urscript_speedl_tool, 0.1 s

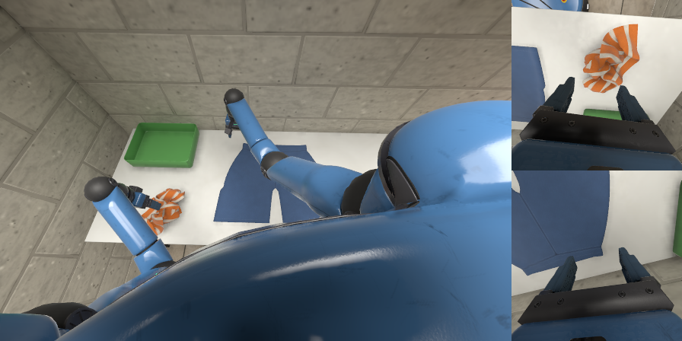R -83 712 558, 0 100 0, -99 0 15, 78. L -440 712 205, 4 100 8, -99 3 15, 78. Base. Head -22 63. Camera 925, 0 89 45, 100 0 0

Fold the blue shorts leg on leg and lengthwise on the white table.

speedl(in_tool([-0.030, 0.001, 0.007, 0.01, 0.02, 0.70]), a=5) # right
rq_move(52) # right
speedl(in_tool([-0.036, -0.114, 0.014, 0.07, -0.10, 0.69]), a=5) # left
rq_move(52) # left
set_base([0.000, 0.000, 0.00])
set_head([0.00, 0.00])
